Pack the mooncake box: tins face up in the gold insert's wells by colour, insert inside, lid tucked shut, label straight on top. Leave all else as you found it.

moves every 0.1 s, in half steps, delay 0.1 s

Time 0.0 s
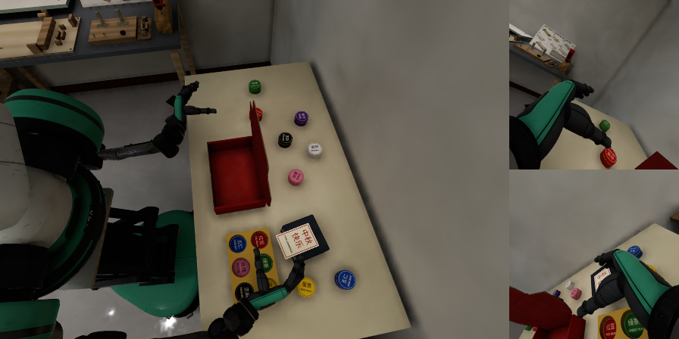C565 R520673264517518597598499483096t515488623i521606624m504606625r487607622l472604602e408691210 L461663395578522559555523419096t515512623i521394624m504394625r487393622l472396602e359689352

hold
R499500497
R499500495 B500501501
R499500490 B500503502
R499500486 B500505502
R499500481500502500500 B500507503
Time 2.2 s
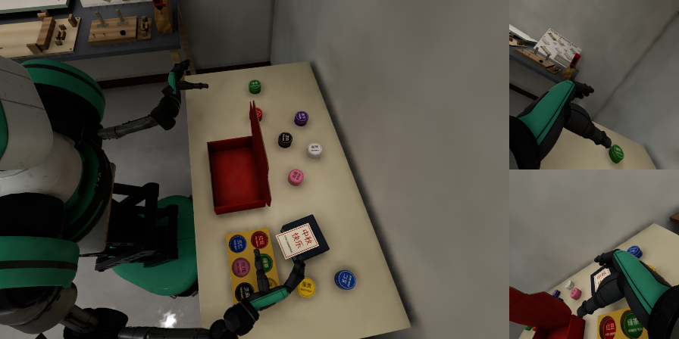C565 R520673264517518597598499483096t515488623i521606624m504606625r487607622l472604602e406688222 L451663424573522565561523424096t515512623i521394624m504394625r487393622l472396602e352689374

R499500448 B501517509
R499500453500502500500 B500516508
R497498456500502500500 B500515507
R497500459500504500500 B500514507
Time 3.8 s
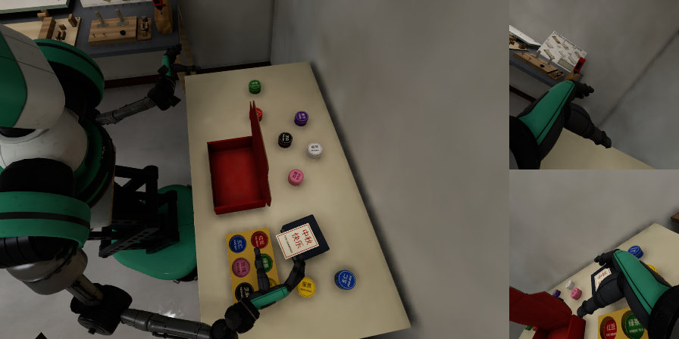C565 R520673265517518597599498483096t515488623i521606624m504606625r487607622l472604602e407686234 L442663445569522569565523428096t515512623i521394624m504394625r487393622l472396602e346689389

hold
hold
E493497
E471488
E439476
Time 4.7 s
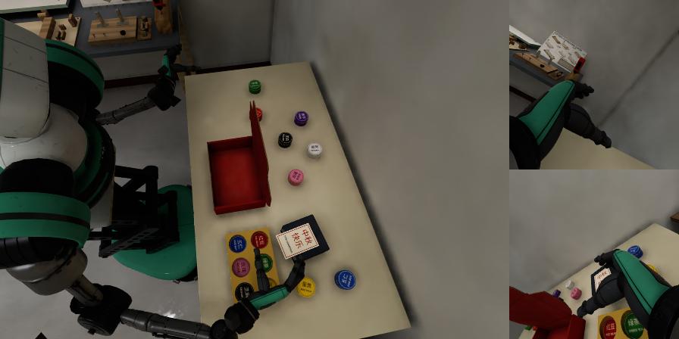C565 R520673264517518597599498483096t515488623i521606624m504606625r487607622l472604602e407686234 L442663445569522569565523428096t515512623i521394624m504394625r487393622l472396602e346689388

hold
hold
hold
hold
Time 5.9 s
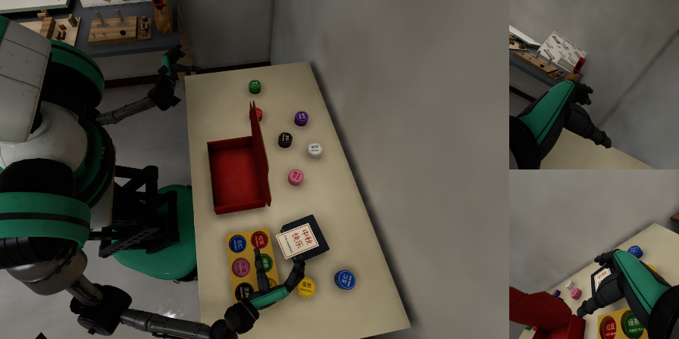C565 R520673264517518597599498483096t515488623i521606624m504606625r487607622l472604602e407686234 L442663445569522569565523428083t515512623i517394624m504434615r486426619l473415609e346689388

Lm501506479l504519457
Lr500500488l500500479
Lm500500498r500499497l500498494
Lr500500499l501500498
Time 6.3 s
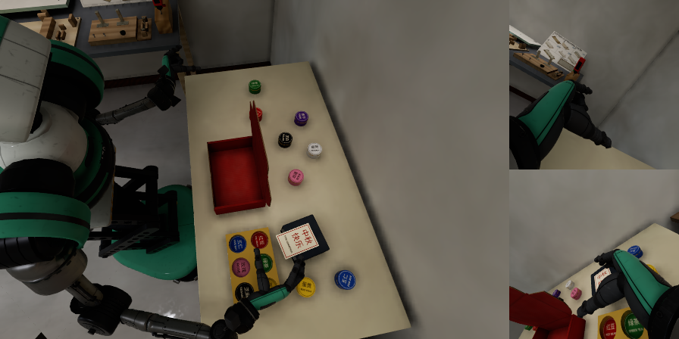C565 R520673264517518597599498483096t515488623i521606624m504606625r487607622l472604602e407686234 L442663445569522569565523428072t515512623i516395624m506456575r490460568l478461562e346689388

Ri498500500m500487500r500495501 Lr500500499l501500498
Ri496500500m500461491r500472499l501485506
Ri495500500m501444468r501440477l505454502
Rm502454454r502441452l507437478
Ri498500500m502477460r505466447l506453454
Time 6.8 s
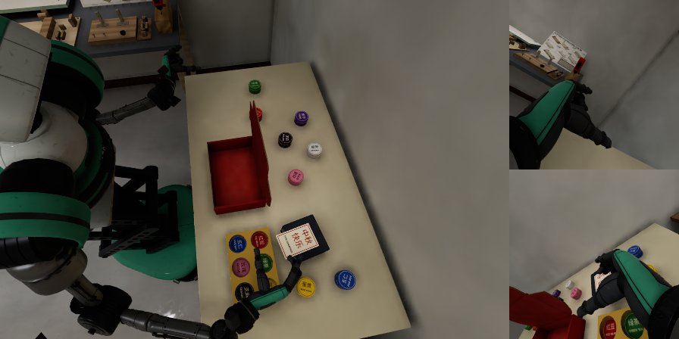C565 R520673264517518597599498483083t515488623i517606624m504567615r485574619l473585609e407686234 L442663445569522569565523428072t515512623i516395624m506456574r490460566l479461560e346689388

Rm501494479r503492468l504481457
Rr500500492l500499478
Rr500500498l501500496
R496504499494498499500t500504501i500496501m500500499r499501498l501501498
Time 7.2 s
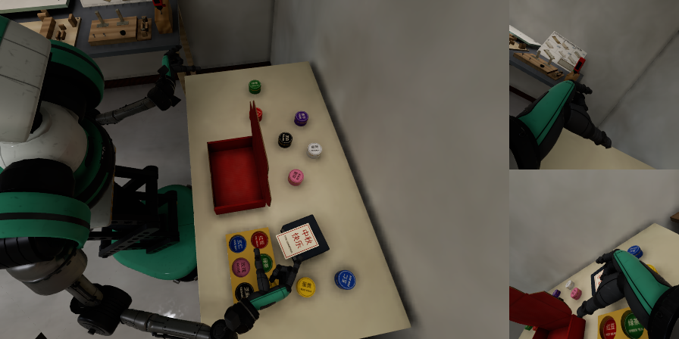C565 R520673264517518597599499483072t515488623i516605624m506544575r491540568l478538562e406686234 L442663445569522569565523428072t515512623i516395624m506456574r490460566l479461560e346689388

R490516498482494500500t500510501i500490501
R482526497469490500500t500511501i500489501l500501498
R480532496463488501500t500513500i500487500
R480532498461488501500t500512500i500487500
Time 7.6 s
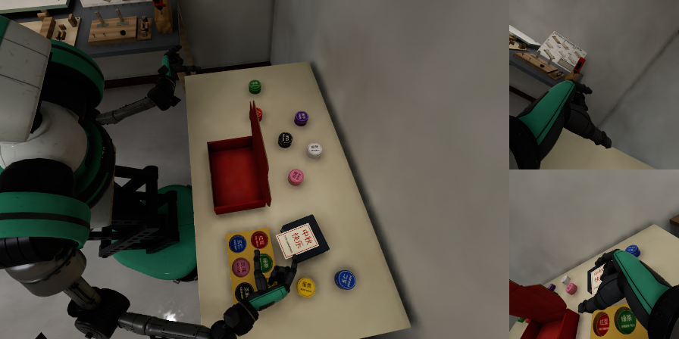C565 R518677264514529595599497487058t515497624i516596625m506544574r490541567l479539560e406684232 L442663445569522569565523428072t515512623i516395624m506456574r490460566l479461560e346689388

R480532498461488501500t500513500i500487500
R480532498461486501500t500514500i500487500
R482534499463486501500t500512500i500488500
R482534499463486501500t500510500i500489500
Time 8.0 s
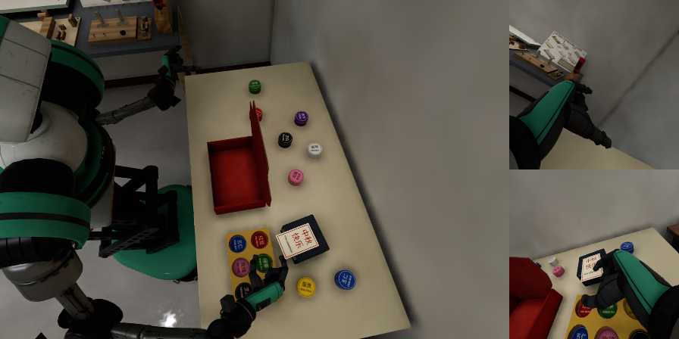C565 R513684263505553584600495497035t515512624i516580625m506544574r490541566l479539560e405680225 L442663445569522569565523428072t515512623i516395624m506456574r490460566l479461560e346689388

R482536499463488501500t500508500i500496500
R482536500463486501500t500502500i500497500
R482538500464486499500t500503500i499498500
R480540500464486499500t500501500i500497500r500500499
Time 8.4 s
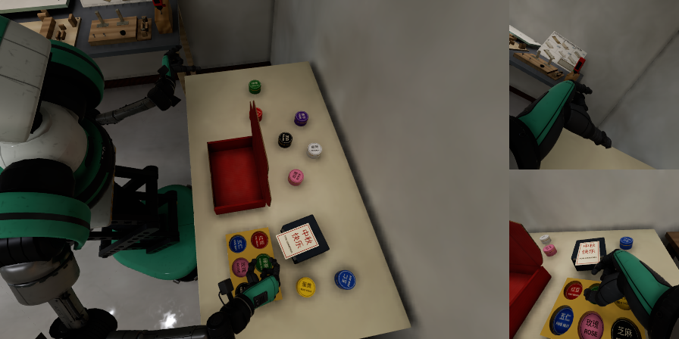C565 R510692262498573568600496507020t515522624i516571625m506544574r490541566l479539560e405676220 L442663445569522569565523428072t515512623i516395624m506456574r490460566l479461560e346689388

R479540502463488501500t500501500i499500500
R482534500467490502500t500503500i500497500
R490518500480494500500t500501500i499500500
hold
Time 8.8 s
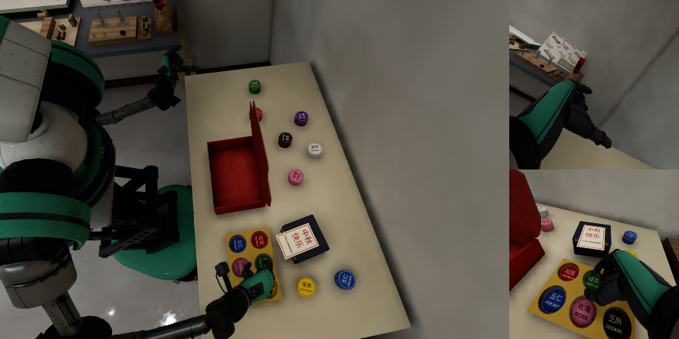C565 R506701262492588547599500516018t515524624i515569625m506544574r490540566l479539560e404673217 L442663445569522569565523428072t515512623i516395624m506456574r490460566l479461560e346689388

Ri500501500
hold
R500500500 Lt500498500i500501500
R490512498 L500506512498512498500t500493502i500507502
R480528496502504500500t500502500i500498500 L499512526497528493500t500488501i500511501
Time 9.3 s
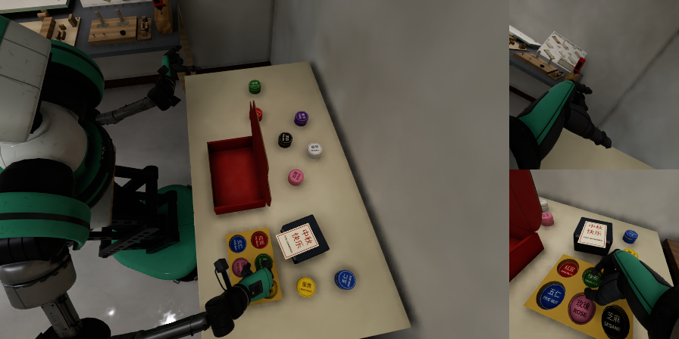C565 R505702262492589544598500517017t515524624i515569625m506544574r490540566l479539560e404672216 L442663445569522569565523428071t515512623i516395624m506456574r490460566l479461560e346689388

R480540496t500505500i500495500 L497514534498538489500t500485501i500515501
R490542500 L497514534498542489500
R498534500t500505500i500495500 L501516535500542492500t500498500i500503500
R500522500t500504500i500495500 L503518535502542492500t500500499i500501500
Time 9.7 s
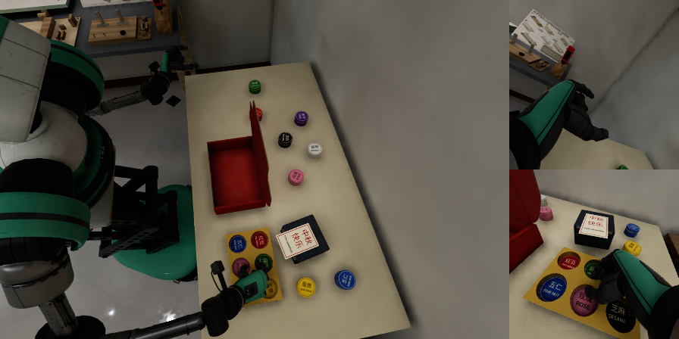C565 R502708261493589545599500516011t515528624i515566626m506544574r490540566l479539560e400674217 L443665450584518551548519414048t515496625i516410625m506456574r490460566l479461560e333680394

R500510500t499504500i500495500 L501518537502540492500t500497500i500503500
Rt499504500i500494500 L501516539502540492500t500490500i500509500m500500498r500500499l500500498
Rt499505500i500499500 L503516539503540494500t500498500i500501500m500501500r500500501l500500499
R500502500t500505500 L505518538505542495500r500500501l500501500
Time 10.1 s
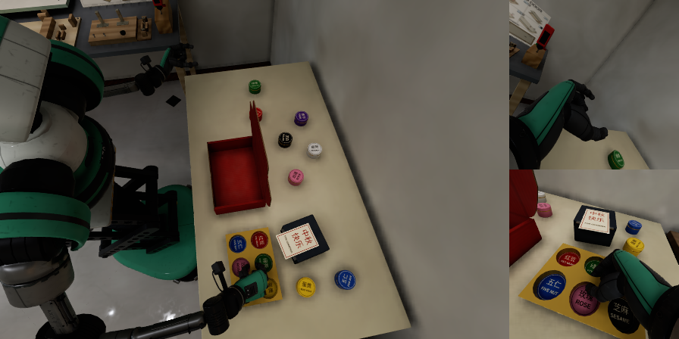C565 R502711261493589545599500516005t515532625i515561626m506544574r490540566l479539560e400675218 L444669456596513526523518404043t515493624i516414625m506456574r490460566l479461559e323669399

Rt500502499i501496499 L505518538509542498500m500500501r500500501l500500501
Rt500506498i502490498m500500499l500500499 L505518538510540500500i499498500
R500496500t500511496i502484495m500500497r500500497l500500497 L507520538510538502500e577586448
R500486500t500514495i502483494l501500497 L509526536511538504500e587578472
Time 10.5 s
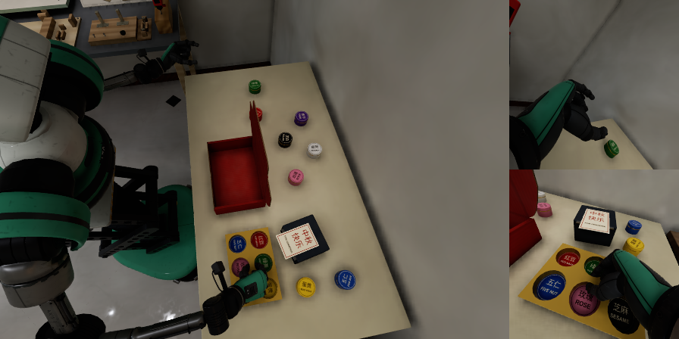C565 R502711261493589545599500516003t516534625i516560626m506544574r490540566l479539560e400675218 L445672463599511498495524403044t515494624i515413625m506457574r490460567l478461560e325673396

R500464500t501513496i502486495m500500497r500500497 L510524533517536507500
R500440502t501509497i501491497m500500497r500500497l501501498 L508524530522534512500
R493424517t501508498i501493498m500500497l501500498 L508522522524524521500
R483420537t501509497i501491497m500500497r500500497l500500498 L509520514525512527500
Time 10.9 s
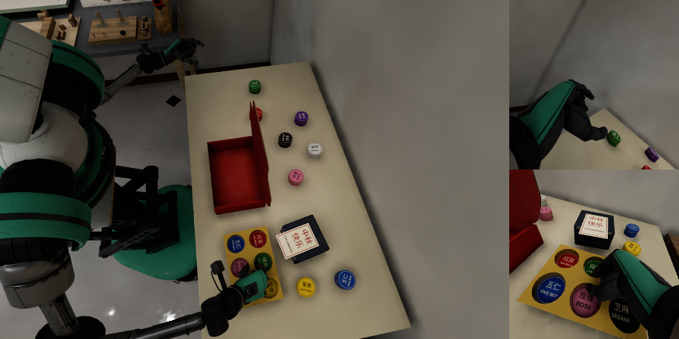C565 R502705261493589545599500516002t515534624i516558626m506544570r490540562l479540556e400673216 L447678469595517475470533410045t515494624i515412625m506456574r490460567l478461560e340684396

R471434566t502511497i502490497m500500497r500501497l500500498 L510518502524498531500
R464450583500498500500t502512496i502488496m500500497l500500498 L511516494524490531500
R468468579t502514496i502487495m500500497r500501497l500501498 L514514491519486528500
R477480565t502515495i503485494m500500497l500501498 L519508487512490521500e468450541
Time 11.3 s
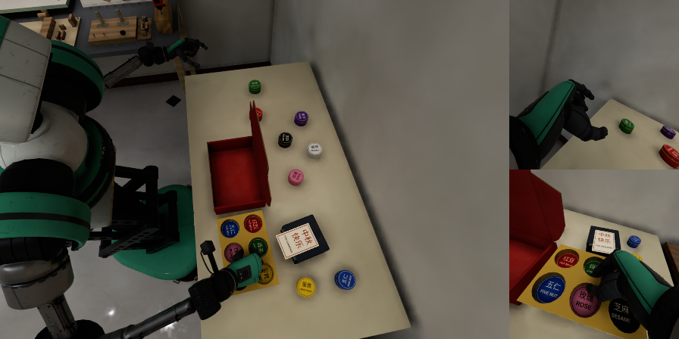C565 R497692273493589545599500516002t515534624i516558626m506544567r490541559l479540554e401672215 L449682471589540478461540417045t515494624i515412625m506456574r490460567l478461560e335678404

R483488554i503485495m500500497r500501498 L521506486507492516500e509510496
R484492550i502486495m500501498l500501499 L522506490506490513500e538552463
R484492560r500501499l500501499 L531512488504486519500e568574446
R482490580500498500500 L548516483503482525500e595578439
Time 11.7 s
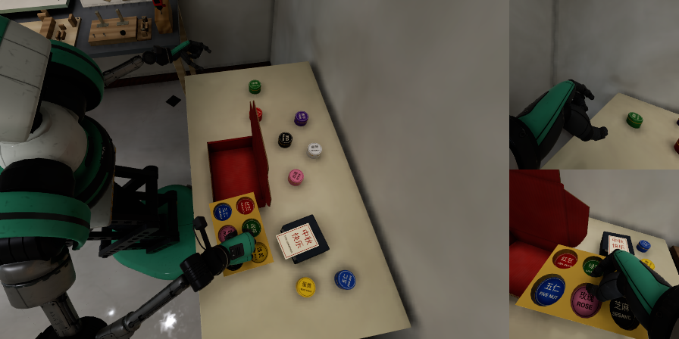C565 R493689285493589545599500516002t515534624i517558626m506545563r490542556l478541552e404673217 L452685469584553487462541417045t515494624i515412625m506456574r490460567l478461560e334677406

R481492596 L565522478500478531500e619576442
R481494606 L582524475496474532500e619554466
R483498609 L593526473490472531500e614534490
R484498611 L599522472484472528500e612516510
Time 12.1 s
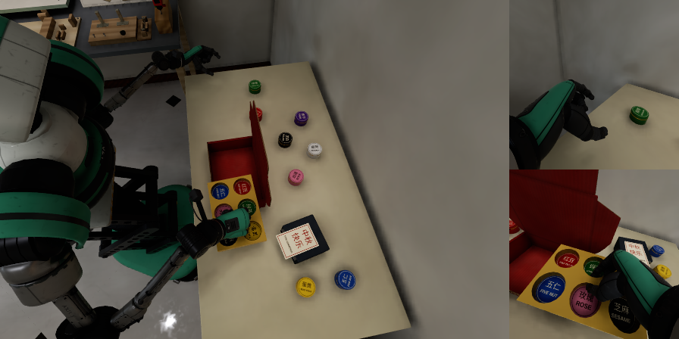C565 R489688303492589545599500517002t515534624i516558626m506545563r490542556l478542551e411677223 L464690465574567497467533412045t515494624i515412625m506456574r490460567l478461560e355691395

R487502609500498500500 L603524471479472522500e620508511
R489504610 L608524470476472520500e621496519
R491504606 L608524470474474517500e622486514
R493502600 L603520473475476513500e611476516
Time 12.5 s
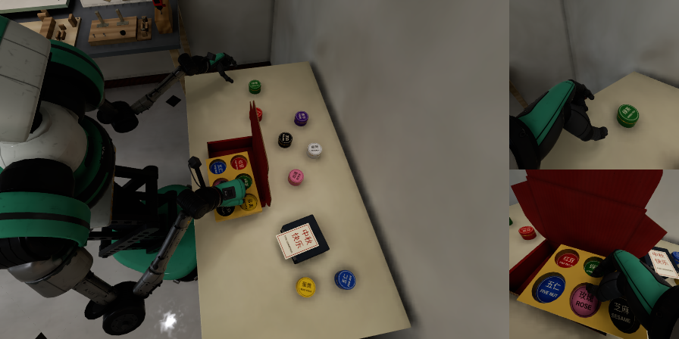C565 R487688325492589544598501518002t515534624i516558626m506545563r490542556l478542551e421684238 L485695459562578499481515403045t515494624i515412625m506456574r490460567l478461560e379693398

R493502578 L580516477480482508500e582476518
R494500540 L541508488e540486516
R498500510t502512496i502488496r499501500 Le509496508
R498498498t501508498i501492498
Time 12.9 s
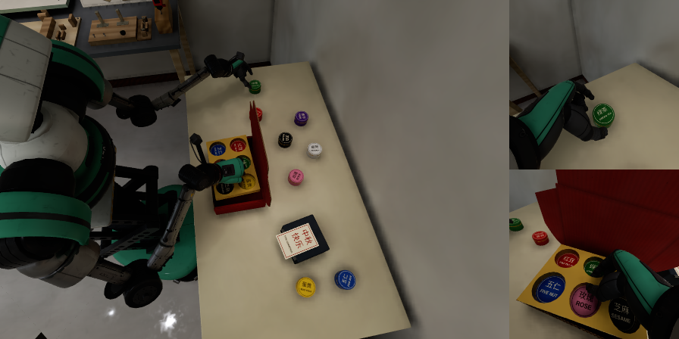C565 R486689341491589544598501518002t515534624i516558626m506545563r490542556l478542551e426686251 L501698454557582496492500400045t515494624i515412625m506456574r490460567l478461560e396688401

Rt501507498i501493498
Rm500499501r500500501l501500501
Rm500499502
R502512500500502498500r500499501l501499501 L506504499
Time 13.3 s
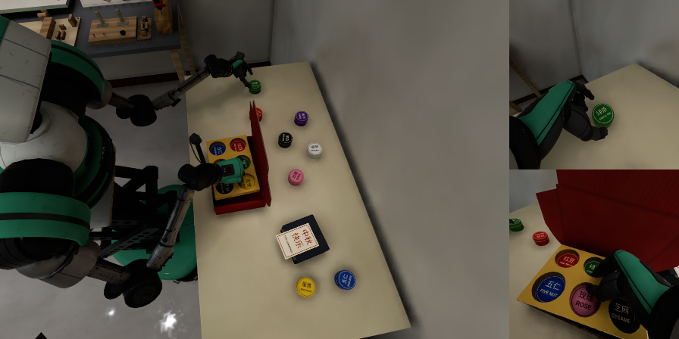C565 R486689341492589545598500518003t515534624i516559626m506545563r490543556l478542551e426686251 L501698454557582496492501400045t515494624i515412625m506456574r490460567l478461560e396688401

R508534500500508498500 L521512498498500500500
R511554498500510500500 L527524499t500495500i501504500
R511562498 L518536500
R506562499500504500500 L506538499t499495500i500504500
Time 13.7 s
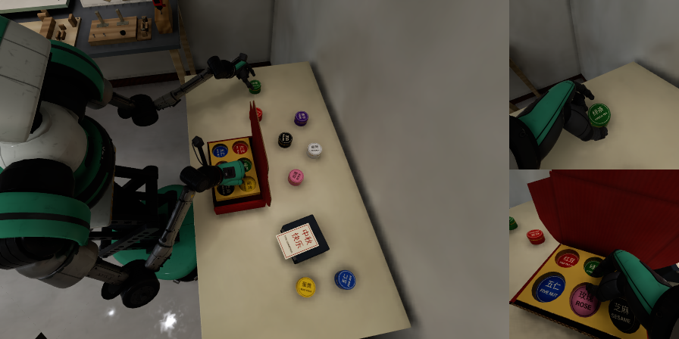C565 R487695341494589545599500514002t515534624i516559626m506544565r490542557l479541552e423687250 L504700454557582495492500400043t515493624i515413626m506456574r490460567l478461560e398688401

R504562501 L500526498t500496500i500505500
R502554500 L498512500t500496500i500505500
R500542500 L500504500i500505500
R500526498t501504499i501496499 Lt500501500i500499500
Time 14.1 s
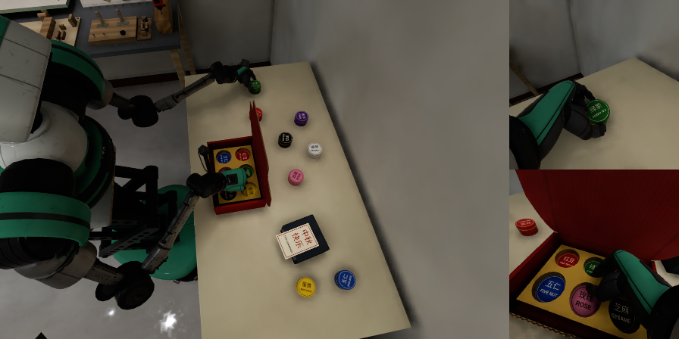C565 R488707341494589545599500512002t515534624i516559626m506544565r490542557l479541552e418689249 L505706454557582495492500400035t515487624i515419626m506456574r490460567l478461560e398688400

R500514500t500501500i500499500 Lt500496500i500505500m500500499r500500499
R500506500t500499500i500501500 Lt501490499i501510499m500500497r500500497l501500497
R500502500t500498500i500502500 Lt501485498i501515498
R500488500t500498500i500502500 L500496500m500500497r500500497
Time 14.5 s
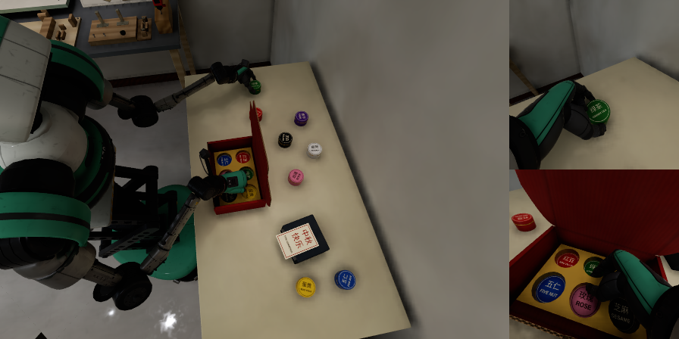C565 R488711341495589545599500512004t515533625i516560626m506544565r490542557l479541552e417689249 L505706454557582495492500400033t515487624i515420626m506456573r490460566l479461559e398688400

R500460500t500497500i499503500 L500488500t501485498i501515498m500500497r500500497l501500497
R501428494t500494500i499506499m500500502r500500502l500499502 L500472500m500500497r500500497
R500410482500504500500t500496500 L500448500m500500497r500500497
R500412457500510498500t500499500i500503500m500497505r500499506l500499505 L495432485m500500497r500500497l500500498
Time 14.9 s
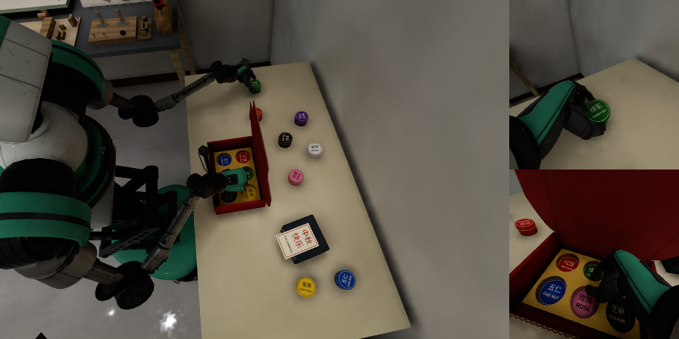C565 R488704340495589545599500512009t515530624i515563626m506544565r490542558l479541552e419689250 L505704454557582495492500400032t515486624i515421625m506456569r490460562l479461555e398688400

R502432425501518496500t500495500i500506500m500498505 L487430453500502500500
R505452399503522496500t500490500i500510500r500500504e477486439 L477444418m500500497r500499497l500499498e481510492
R509464390503526496500t500484500i500515500m500500502r500500502l500500502e470482433 L471458399500504500500e465512499
R519468392502526498500t500482500i500517500m500500502r500500502 L468470394500506500500t500485498m500500497l500499499e463514489
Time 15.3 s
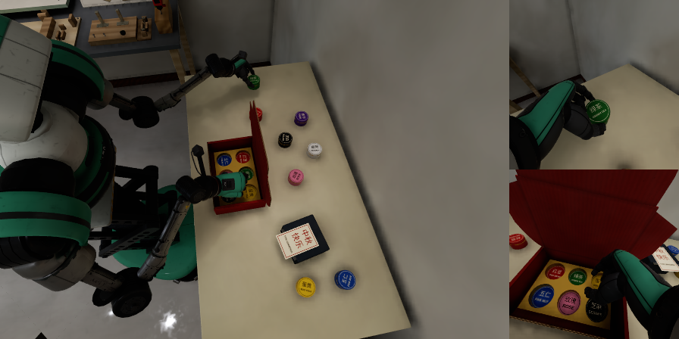C565 R489689327502589546600498501018t515524624i515571626m507542571r490541563l478539557e418687243 L503692446557582495491500400032t515486624i515421625m506456566r490460559l479460553e398688399

R534466399502528498500m500501503 L466476393500506502500e468512486
R547464405502526498500l501500501 L464478393500504502500m500499498r500499499l500499499e471510494
R556462409502526498500r500499501 L462478393500504500500e473510491
R564462415500526500500 L462480393500506500500e477510481
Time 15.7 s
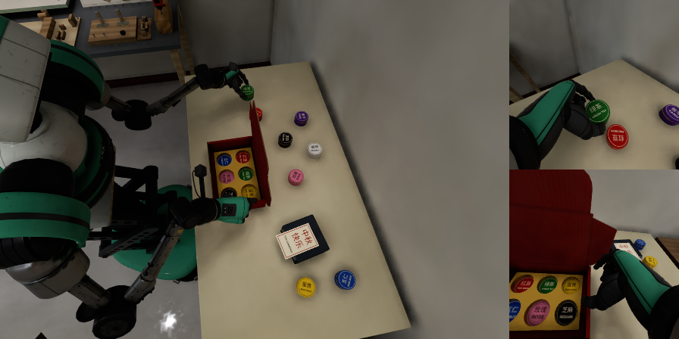C565 R496682306512588547598496482043t515506625i515587626m507543574r490541565l478539559e415683233 L496686424557582494489500401032t514486624i515421625m506456563r490459557l479459552e391691397

R569458420500526500500 L462480391t502485498r499499499e485506485
R576462423500526500500 L468486390498504502500e493502495
R582474426502524498500 L477494388498504502500e502502488
R587488429502524498500 L488502386e516498493
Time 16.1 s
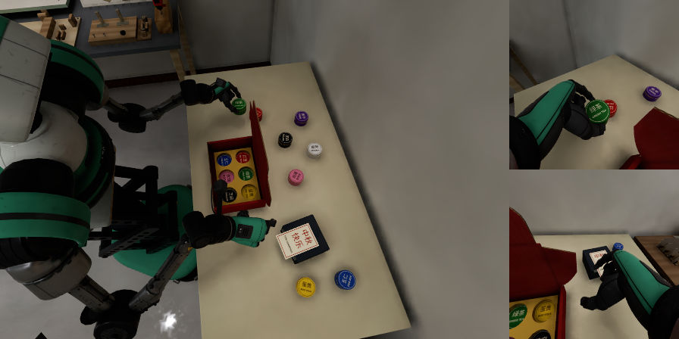C565 R509674289520587545594497465045t515505624i515588626m507543574r490540566l479539559e420680231 L489682402557582492486500401033t515486624i515421625m506455562r490458556l478459551e388692395

R590502434502522498500 L498510384500504500500e525500485
R592514436502520498500 L508516387500506500500e528502469
R593526441504518499500 L514520389e530502451
R594532445505516497500 L519520390500504500500e531498445
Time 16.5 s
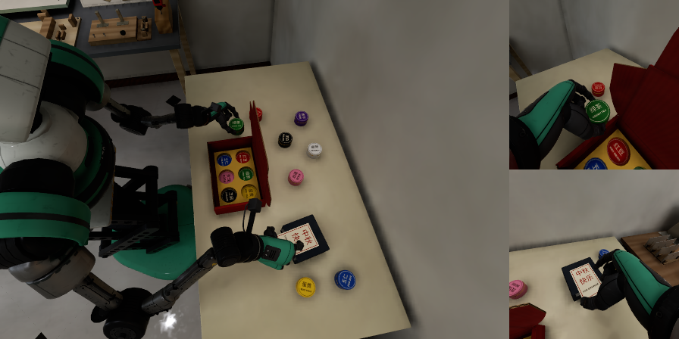C565 R528674276527586543587497451045t515506624i515588626m507543574r490540566l479539559e428677233 L488684380557582491483500401033t515486624i515421625m506455562r490458556l478459551e392692391

R594540449503516496500 L523526390500504500500e531496443
R591546451503514496500 L527528395e529494445
R593550453505514497500 L527526405498504500500e528492450
R592552455505514497500 L522520429498504500500e528490471
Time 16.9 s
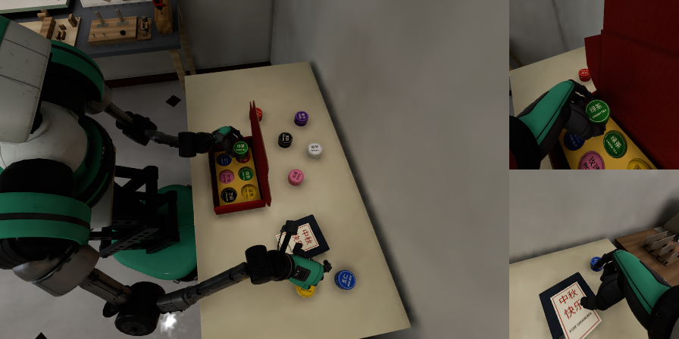C565 R547682264532585543582498442045t515506624i515588626m507543574r490540566l479539559e435675236 L493689357556582490481501402033t515486624i515421625m506455562r490458556l478459551e398692380

R590556458504512499500 L511512463
R585554462502512498500
R578552466503510496500
R560542475501508496500
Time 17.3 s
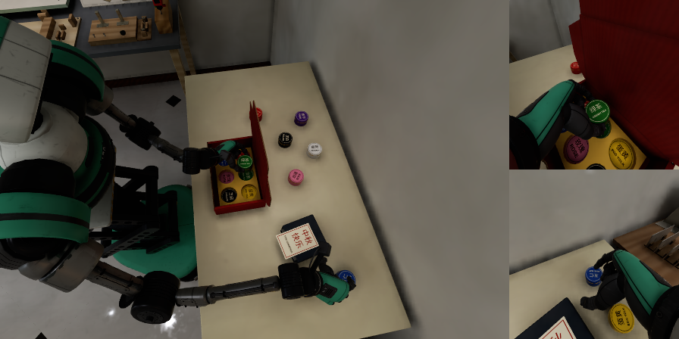C565 R565692255536583544577501436045t515506624i515588626m507543574r490540566l479539559e445669243 L496692348556582488480500402033t515486624i515421625m506455562r490458556l478459551e402690376

R531524486 L500498500
hold
R500500502
hold
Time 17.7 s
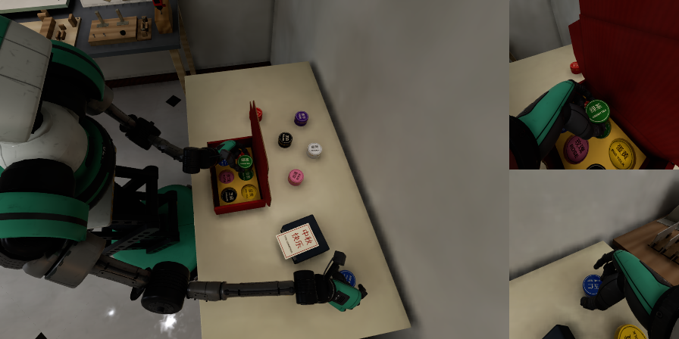C565 R573698251538582543575500433045t515506624i515588626m507543574r490540566l479539559e451665247 L496692348556582488479500402033t515486624i515421625m506455562r490458556l478459551e402690376

hold
hold
R503516494 L501510486e509496506
R504532489t500502500i500498500 L503520476e517492509
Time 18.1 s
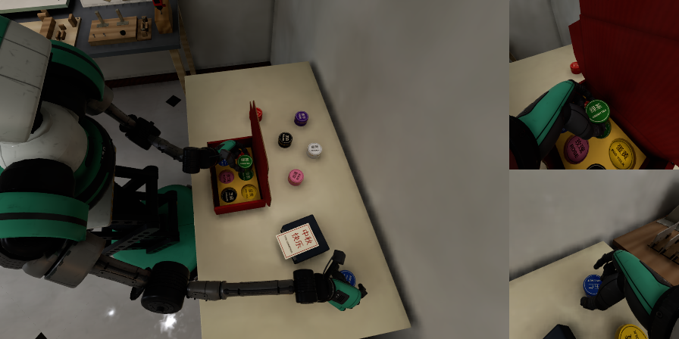C565 R573698252538582543574500433045t515506624i515588626m507543574r490540566l479539559e451665247 L496692348556582488479500402033t515486624i515421625m506455562r490458556l478459551e402690376

R504544489t500504500i500496500 L504534480e508496510
R503542494t500504500i500496500 L502542492
R500532500t500504500i500496500 L498542500
R498516502t500504500i500495500 L498534502
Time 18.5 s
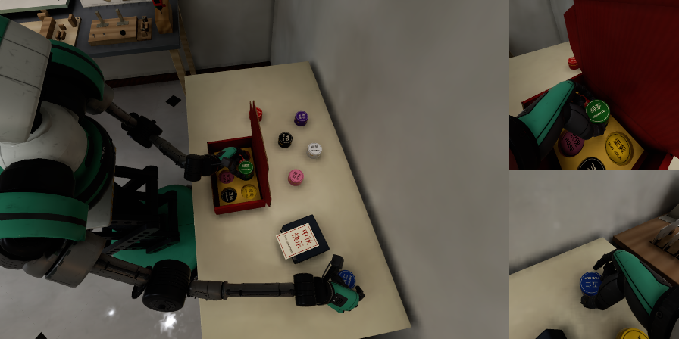C565 R574706250538582543575500433040t515509624i515584626m507543574r490540566l479539559e452664249 L497698344556582488479500402033t515486624i515421625m506455562r490458556l478459551e403690377

R498506500i500495500 L498526500
Rt500504500i500495500 L500520500t501489499i501511499r500499500
R500500500i500502500 L500512500t500496500i500504500
Rt500504500i500496500 Lt500501500i500499500r500501500
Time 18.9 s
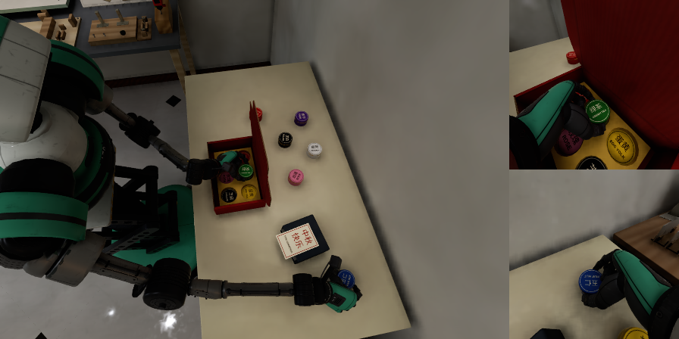C565 R574708250538582543574500433035t515512625i515580626m507543574r490540566l479539559e452664249 L496704344556582488479500402033t515486624i515421625m506455562r490458556l478459551e401691378

Rt500509499i501490499m500500497r500500497l500500498 Lt500501500i500499500r500501500
Rt500513499i501484498 Lt500502500i500498500
Rm500500497r500500497l501500497 Lt500502500i500498500
Rt500515498i501484497m500500497r500500497 Lt500503500i500498500
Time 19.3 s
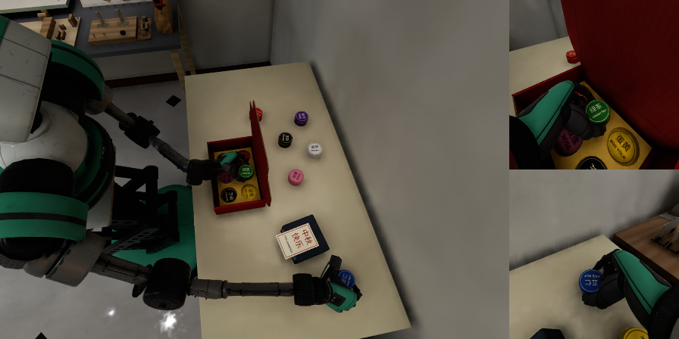C565 R574708250538582543574500433032t515514624i515579625m507543572r490540564l479539558e452664249 L496704345556582488479500402036t515488624i515419625m506455562r490459556l478459551e401691378

Rm500500497r500500497l501501498 Lt500502500m500501503r500500502l500501501
Rm500500497r500500497l500500498 Lm500501507l501503503
Ri502485498m500500497r500500497l500500498 Lm500502507r500501506l500502505
R500498500 L500494500m500501507r500501504l500501503
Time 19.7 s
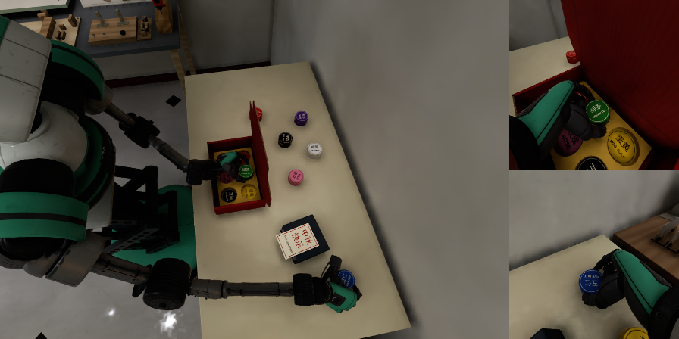C565 R574708250538582543574500433032t515513624i515578625m507543568r490540561l479540555e452664249 L496704344556582488479500402039t515490624i515417625m506456565r490459558l478460552e401691378

R500492500m500500497r500501497l500501498 L500468500m500500505l500500502
R500480500 L499438506m500499504r500500502l501500502
R500454500 L489428535t500499500r500500502e510496520
R493434503t501515498m500501498r500501499l500501498 L481438568498502500500t500503500i500497500r500500502e495500548
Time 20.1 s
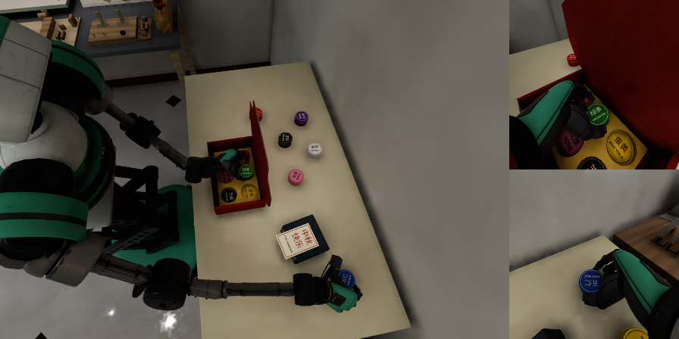C565 R574707250538582543574500433032t515514624i515578625m507543565r490540558l478540553e452664249 L496699345556582488479500402039t515490624i515417625m506457573r490460562l478461556e402690377

R466422518500496500500 L473462597496504499500t500504500i500495500r500500502l500500502e470506570
R434428534500490500500 L470480610496504501500r500500502e452506576
R410436544500486500500t502515498m500501499r499501499 L471488617497504504500r500500502e450502578
R403444546502484500500 L475486617499504506500e455496575
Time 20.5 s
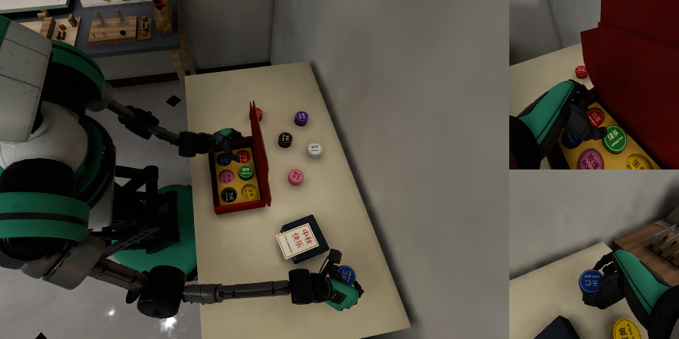C565 R568693253537582543576500435033t514514624i515578625m507544563r490541557l478541551e446668244 L492690362556582485477498403044t515493624i515413626m506456574r490460565l478461559e397691389

R401452548502482502500 L483486619500506510500e466490569
R402456552502482502500 L493484619501506515500e482484560
R400462552500480500500 L514492617506506522500e510478553
R399468556500478500500 L533504610511508529500e536472546
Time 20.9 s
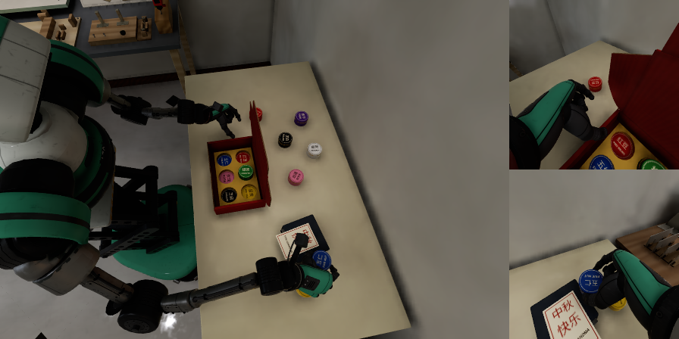C565 R548682263533582547583500443033t515514624i515578625m507545562r490542556l478541551e434675236 L488687386550585482473495404045t515494624i515412625m506456574r490460566l478461559e390689403

R399478558502476502500 L554520598514508533500e559466534
R401484560502474502500 L569530587517506536500e571462522
R400494562502472502500 L574540571518506534500e578460509
R400502564502470500500 L570540557517506530500e573462502
